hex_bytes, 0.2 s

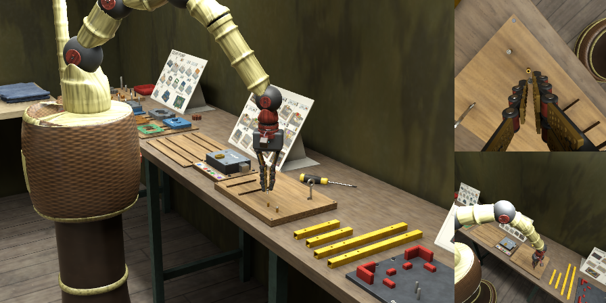R 123 712 1721, 0 100 0, -98 1 18, 7. Base. Camera 801, 0 33 94, 100 1 0

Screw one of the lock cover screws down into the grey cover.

6BB8ED79B7FE7FF662FFF800800800
